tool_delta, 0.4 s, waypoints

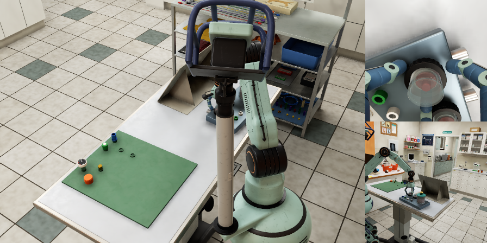R 177 1168 1471, 0 100 0, -2 0 100, 60, tips 0 -38 146, 33 19 147, -33 19 146. Base. Camera 1225, 0 64 76, 100 0 0

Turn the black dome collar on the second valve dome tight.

R500500500500500396501t500500500i500501500m500500500 B500500500
